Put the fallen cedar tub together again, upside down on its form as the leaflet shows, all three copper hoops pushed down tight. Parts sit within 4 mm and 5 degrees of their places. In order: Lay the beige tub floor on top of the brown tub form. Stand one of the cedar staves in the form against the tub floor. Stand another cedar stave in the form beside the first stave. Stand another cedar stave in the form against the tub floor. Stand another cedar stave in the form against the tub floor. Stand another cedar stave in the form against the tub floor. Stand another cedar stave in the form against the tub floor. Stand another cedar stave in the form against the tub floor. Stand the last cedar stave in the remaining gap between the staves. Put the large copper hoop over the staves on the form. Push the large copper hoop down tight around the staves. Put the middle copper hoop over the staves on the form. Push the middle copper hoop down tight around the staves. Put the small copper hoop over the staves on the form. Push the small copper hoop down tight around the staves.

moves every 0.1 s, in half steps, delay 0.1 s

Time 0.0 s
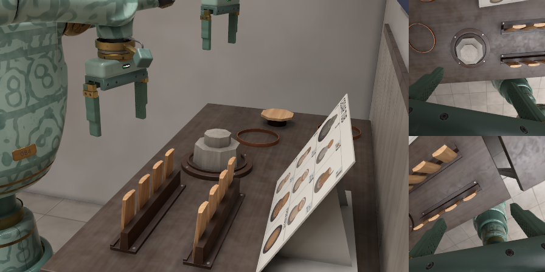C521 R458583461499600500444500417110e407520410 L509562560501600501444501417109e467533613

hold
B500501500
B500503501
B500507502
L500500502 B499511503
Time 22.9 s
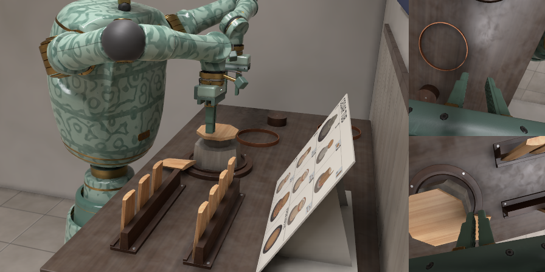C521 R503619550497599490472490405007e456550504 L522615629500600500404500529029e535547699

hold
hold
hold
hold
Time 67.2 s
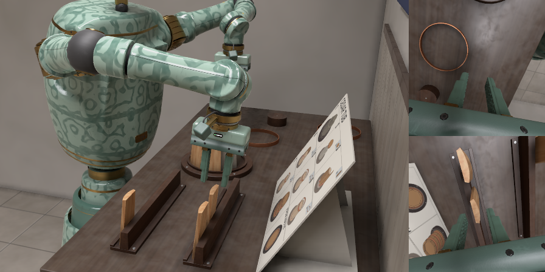C521 R505621476490599503405489528034e440555490 L523614629500600500404500528030e533553700

R498516502
R500508500500500500475
R500502500
hold
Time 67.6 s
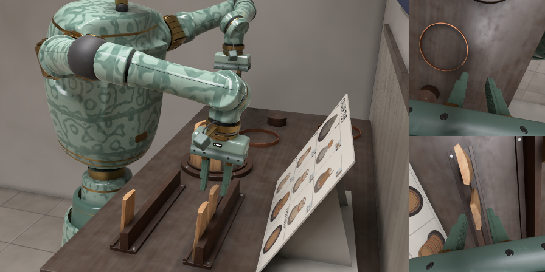C521 R505625476490599503405489528014e441557490 L523614629500600500404500528030e533553700

hold
R498492502
R500464504500502500497
R503434512500510500506
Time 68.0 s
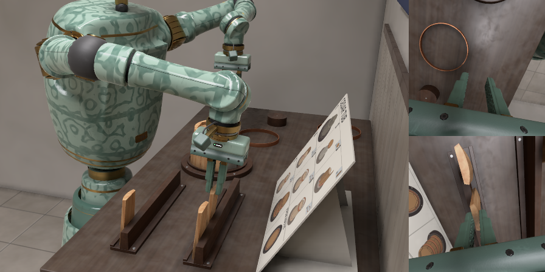C521 R505623476489599503405489528011e440555490 L523614629500600500404500528030e533553700

R509424549500534500500
R518430588500560500500
R524436607500574500500
R526440613500578498500
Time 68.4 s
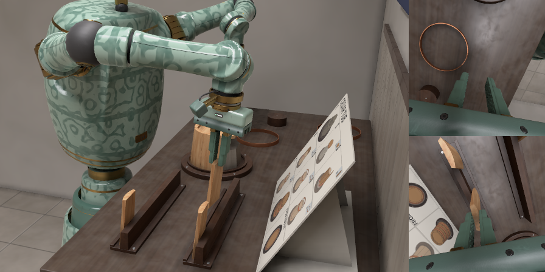C521 R508608489491599506419490557011e441547493 L523614629500600500404500528030e533553700

R527446617500580498500
R527456619502582500500
R529470623502582500500
R529484623500580498500
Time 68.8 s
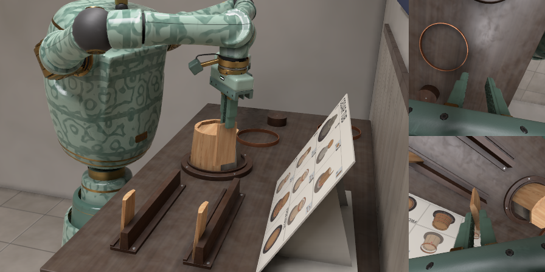C521 R514597515496599509467490594011e445543498 L523614629500600500404500528030e533553700

R530492625500582498500e541494534
R530498627502582498500
R530500627502580498500
R530502625502580500500
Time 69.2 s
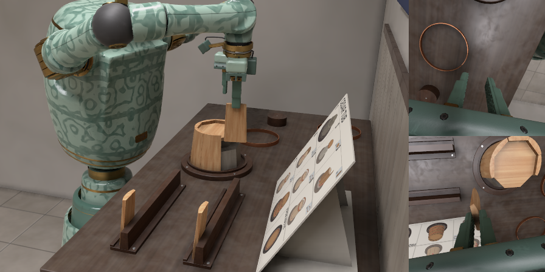C521 R520596543502600509527491596011e456542507 L523614629500600500404500528030e533552700

R531500623502580500500
R529504621500578498500
R522520607500570498500
R512542584502558498500
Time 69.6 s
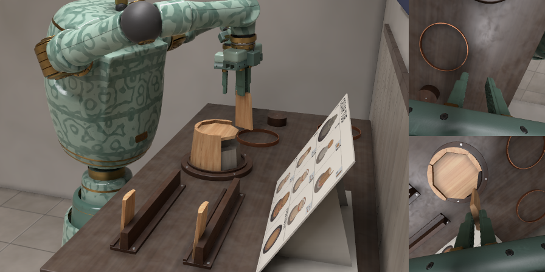C521 R527597570507600506576491565011e468543522 L523614629500600500404500528030e533552700

R500570542502534498500
R487588507
R485584493500502500500
R487566493
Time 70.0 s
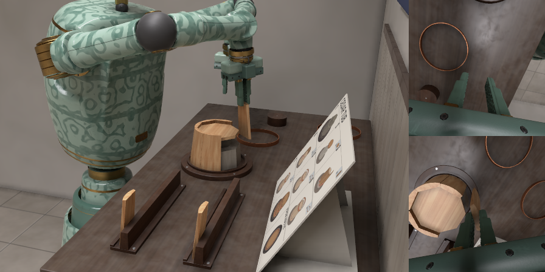C521 R526612577508600505588490547011e471552522 L523614629500600500404500528030e533553700

R492536497500500500500
hold
hold
hold
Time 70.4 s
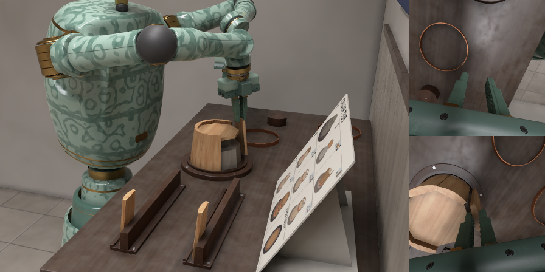C521 R525619577508600505588490547011e471555521 L523614629500600500404500528030e533552700

R490502495500500502500
R485506493498500504500
R489512493
R494514497500500500500
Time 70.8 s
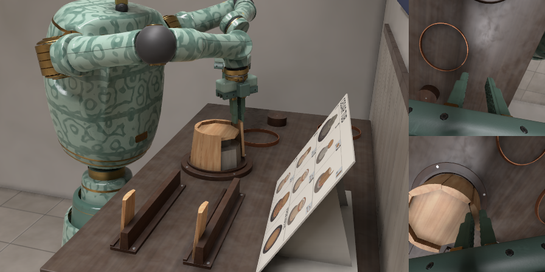C521 R523621575507600504588492547011e471555520 L523614629500600500404500528030e533552700

R496512500502500498500
R498506500502500498510
R498502500500500498505
hold
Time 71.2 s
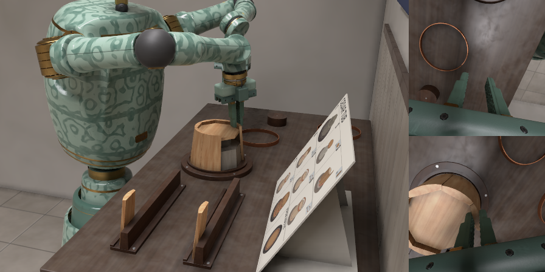C521 R523623575508600505588491547011e471557519 L523614629500600500404500528030e533553700

hold
hold
hold
R498496498500498500518
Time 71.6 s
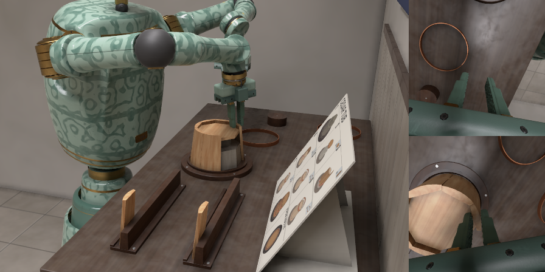C521 R522623575508600505588491547016e471557519 L523614629500600500404500528030e533552700

R488482483500488500500
R476468460500476500500
R458464430500456500500
R445468406500438500500
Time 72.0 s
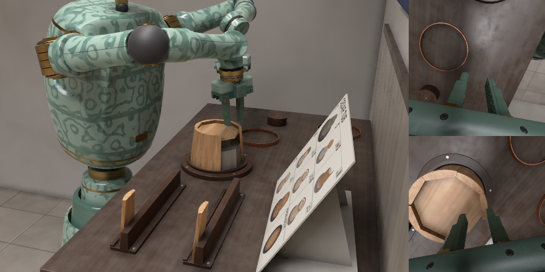C521 R517617566507600506577490563034e464553510 L523614629500600500404500528030e533553700

R438476394500432500500
R436484390500430502500
R434492389498428502500
R434498389498428500500
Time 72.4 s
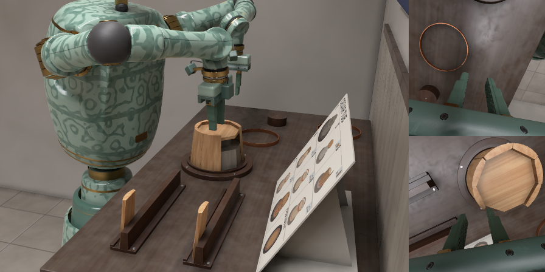C521 R504614543504599509534490594034e444550494 L523614629500600500404500528030e533553700

R434502387500430502500
R432500385500428502500
R434500387500428502500
R434500387498430502500
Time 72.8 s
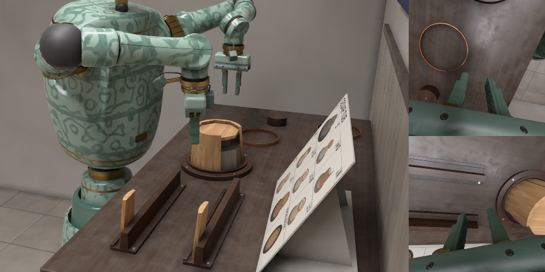C521 R489614518498599511480489597034e424550485 L523614629500600500404500528030e533553700

R434500387498430502500
R434502385498428502500
R434504385500430502500e436500494
R434508385500430502500e440498498
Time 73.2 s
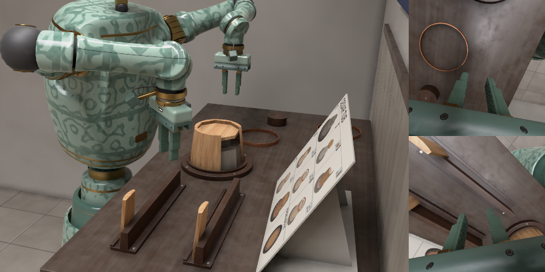C521 R476614494493599509434489574034e407551482 L523614629500600500404500528030e533552700

R436512390498430502500e448512497
R441516398498436502500e458522496
R454512417498450502500e470518497
R467508443498466502500e486518497
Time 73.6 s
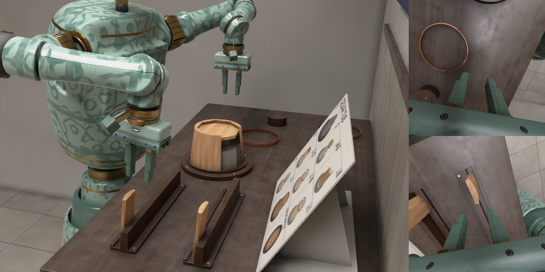C521 R463617472491599505407489536034e397554482 L523614629500600500404500528030e533552700

R483504470498482502500
hold
hold
hold
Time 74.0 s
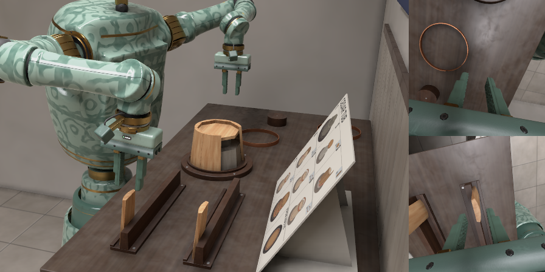C521 R461618468490599504405489528034e396556482 L523614629500600500404500528030e533553700

R498512500
R498526502
R496530502
R496524502498500500500
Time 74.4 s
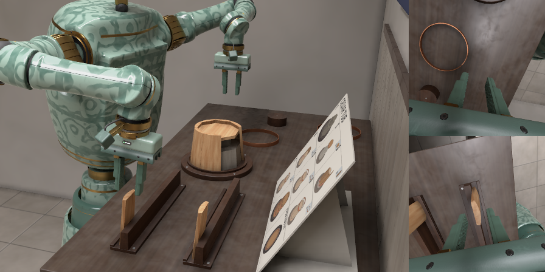C521 R461622468489599504405489528034e396557481 L523614629500600500404500528030e533553700

R498514502
R500506500500500500475
hold
hold
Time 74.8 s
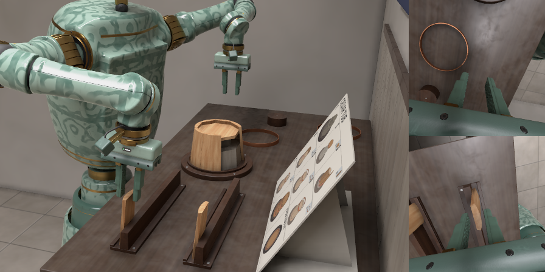C521 R461624469489599503405489528011e396558481 L523614629500600500404500528030e533553700

hold
R498494502
R498466502500502500497
R500436502500508500506
R507416511500532500500
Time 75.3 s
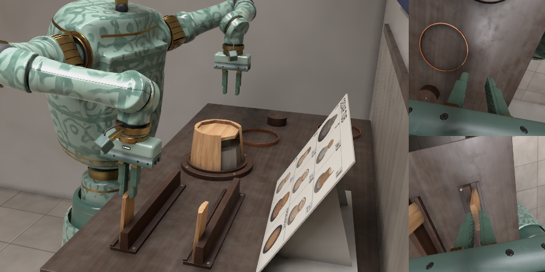C521 R461619469490599503405489530011e395556482 L523614629500600500404500528030e533553700

R516412524500556500500
R534436547500570500500
R550466569500578500500
R561486582500580500500
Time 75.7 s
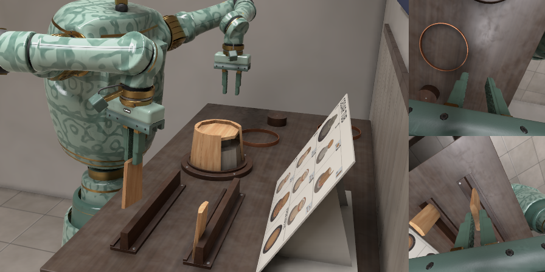C521 R466604476492599507427489567011e400551482 L523614629500600500404500528030e533553700

R566496589500580498500
R568500591500580498500
R568500591500580498500
R570502593500580496500e560496508
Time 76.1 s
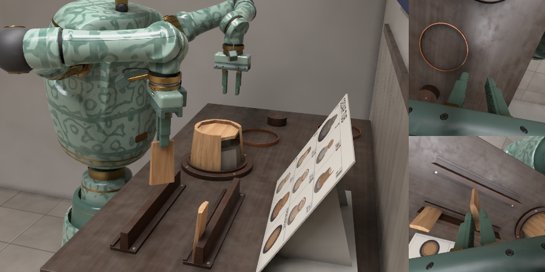C521 R481603495497600509479490597011e412552482 L523614629500600500404500528030e533553700

R570502591500580496500e567498510
R568500593500582498500
R568500591500580498500
R570500591500580498500
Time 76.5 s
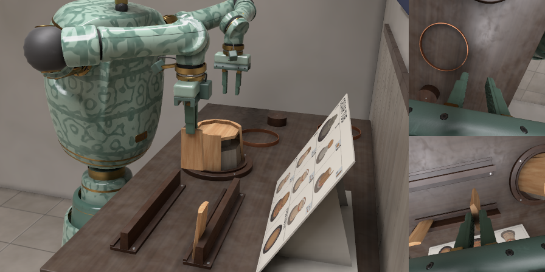C521 R496603515503600508539491592011e428551486 L523614629500600500404500528030e533552700

R568502589500580498500
R568502589500580496500
R568500589500580496500
R566500589500580498500
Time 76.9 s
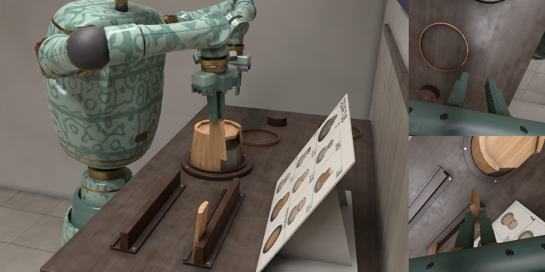C521 R509603532507600505580491559011e442552492 L523614629500600500404500528030e533552700

R566500589500580498500
R566502589500580498500
R560510586500576498500
R536536566500556498500
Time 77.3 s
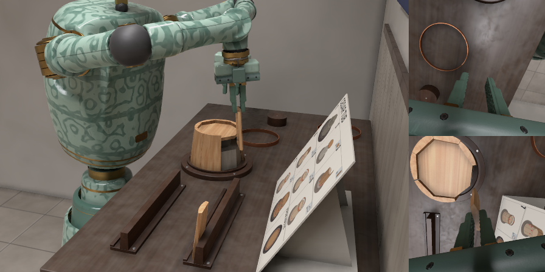C521 R525604554508600499599492494011e465553512 L523614629500600500404500528030e533552700

R512564543500534496500
R494570522500516498500
R487562509
R490534503
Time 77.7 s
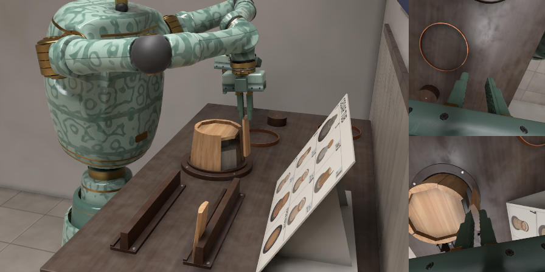C521 R527617563509600496595491472011e469562515 L523614629500600500404500528030e533552700

hold
hold
hold
R490502503502502500500
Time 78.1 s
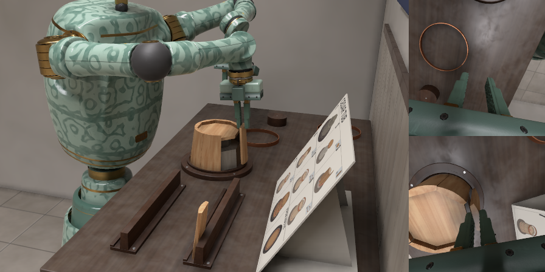C521 R526620563509600496595491472011e469563515 L523614629500600500404500528030e533552700

R483504506504502502500
R485508505
R492514503500500498500
R496512502
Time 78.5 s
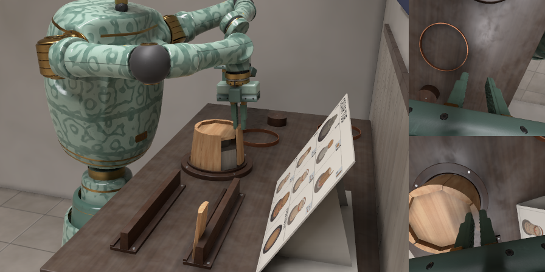C521 R524622564508600498595491471011e468565513 L523614629500600500404500528030e533552700

R498506500500500498510
R500502500500498500505
hold
R500500500500500500500
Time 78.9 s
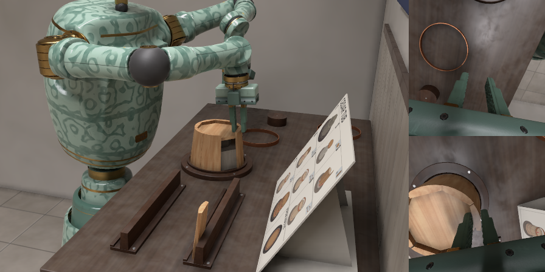C521 R524623564509600498595491471016e468565513 L523614629500600500404500528030e533552700

R496498496500500500518
R490486473
R483476442502500502500
R477482407502502504500
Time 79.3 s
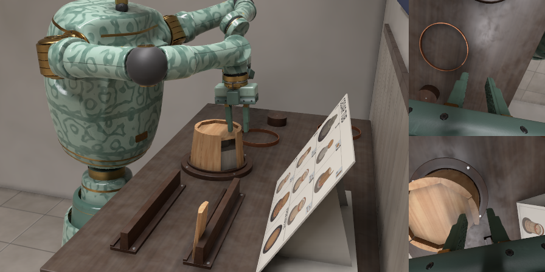C521 R522620557508600498595492471034e464564508 L523614629500600500404500528030e533552700

R473494385501500506500
R470498375501500508500
R470496373501500508500
R470496373501500508500
